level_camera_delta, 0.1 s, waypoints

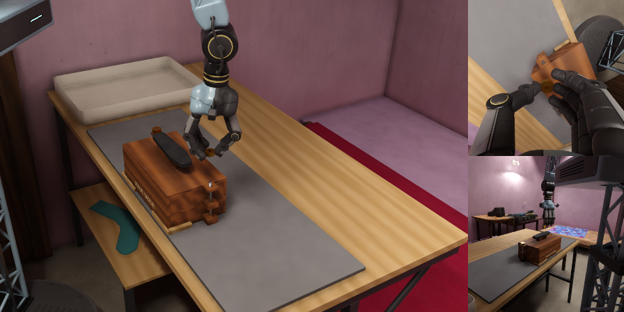R -47 673 1183, -7 100 1, -99 -7 8, 22, tips 0 -22 175, 30 18 177, 0 23 178, -30 17 177. Camera 891, 1 51 86, 100 -2 0

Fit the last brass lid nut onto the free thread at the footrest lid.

R499537500499499500486t500503499i500501500m500492498r500500500
